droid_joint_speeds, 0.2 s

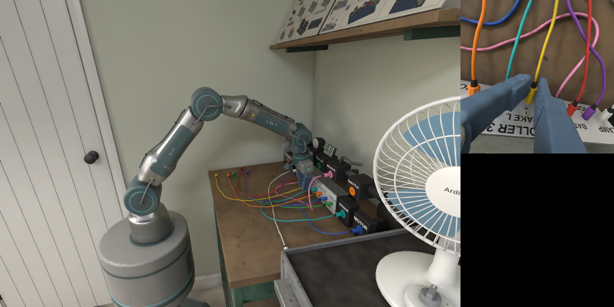R joints -1 35 85 10 52 -6, 680 49 38, 15 13 -98, -5 99 13, 11. Torso joints 59. Base. Camera 268 -860 568, 11 93 -35, 99 -14 -7

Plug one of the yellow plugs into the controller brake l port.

[0.00, 0.04, -0.08, 0.00, 0.04, 0.01, 0.91, 0.000, 0.000, 0.000, 0.00]
